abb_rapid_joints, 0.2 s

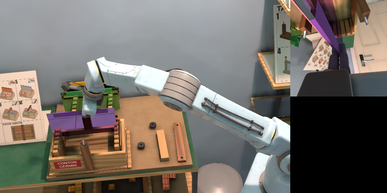R joints -23 53 -40 65 35 66 107, 766 97 253, 35 21 -91, -52 85 0, 2. Torso joints 589. Base. Camera 40 873 1218, 39 -64 -66, -88 -46 -7
MoveAbsJ [-23.4,53.4,-39.6,65.2,35.1,65.8,107.2], vmax, fine, tool0;
g_MoveTo 2.3;
Set_torso [588.7];
Set_base [0.0,0.0,0.0];

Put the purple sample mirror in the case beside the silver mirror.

MoveAbsJ [-23.4,53.3,-39.5,65.5,35.2,65.6,107.1], vmax, fine, tool0;
g_MoveTo 0.0;
